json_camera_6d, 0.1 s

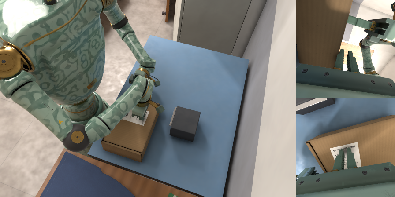R -25 77 1116, -2 56 83, -35 77 -53, 9. L -78 -8 1167, -36 76 -54, 5 -56 -82, 11. Base. Camera 1063, 0 -56 -83
{"right": {"position": [-0.025, 0.077, 1.116], "rotation": [0.938, 0.296, -0.183, -0.348, 0.773, -0.531], "gripper": 0.009}, "left": {"position": [-0.078, -0.008, 1.167], "rotation": [0.931, 0.327, -0.162, 0.055, -0.564, -0.824], "gripper": 0.011}, "base": [0.000, 0.000, 0.000]}

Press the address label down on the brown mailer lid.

{"right": {"position": [-0.024, 0.080, 1.119], "rotation": [0.937, 0.295, -0.189, -0.350, 0.770, -0.533], "gripper": 0.010}, "left": {"position": [-0.079, -0.007, 1.168], "rotation": [0.930, 0.331, -0.157, 0.060, -0.561, -0.826], "gripper": 0.012}, "base": [0.000, 0.000, 0.000]}
